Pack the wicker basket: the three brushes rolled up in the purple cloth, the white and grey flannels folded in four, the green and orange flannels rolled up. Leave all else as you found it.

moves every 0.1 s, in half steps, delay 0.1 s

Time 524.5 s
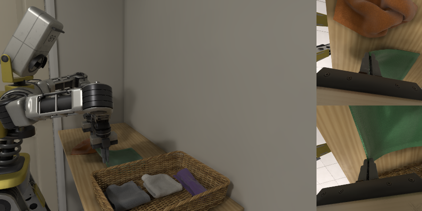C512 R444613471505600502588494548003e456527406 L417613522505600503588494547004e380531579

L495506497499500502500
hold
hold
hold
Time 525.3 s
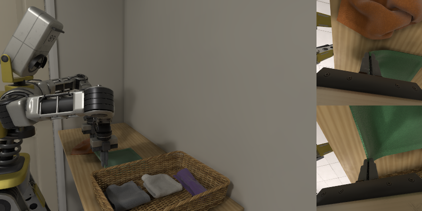C512 R444616470498600499587502548003e457529407 L416616522498600499587502548004e381534579

R512516507488500521500 L506514501488498521500e510514494
R518512510486500525500 L509512505486500525500e510520494
R520512509486500525500 L511512506486500526500
R519512511486500525500 L511512506486500526500
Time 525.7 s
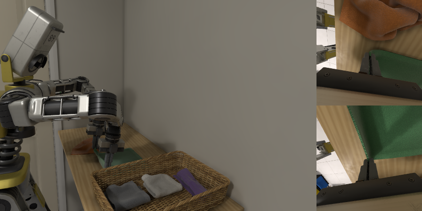C512 R447619472481598490586521547003e458533412 L418619522482598490585520548004e383537578

R518510510486500525500 L511512504485500524500
R517512507487500523500 L512512507486500522500
R517512507488500521500 L512510507487500523500
R516512509488498521500 L512510507488500521500
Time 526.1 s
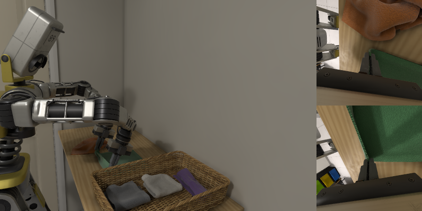C512 R451622474464591481580541544003e459540419 L420621524465591480580540545004e386544576

R512510507490498518500 L511512506491500516500
R509510505493500512500 L509510505493500512500
R508508502494500511500 L508508502494500511500
R508508502495500509515 L505508503495500509514
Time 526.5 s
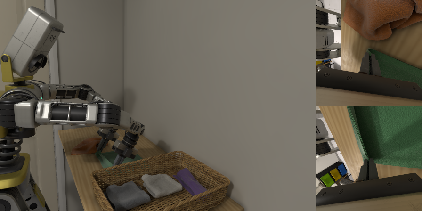C512 R453624475454585475574553542003e459545427 L423624525455585474574553542004e389549572

L504506502
L502500501
R500498500 L500498500503500499500
R502498501502500496500 L502498501
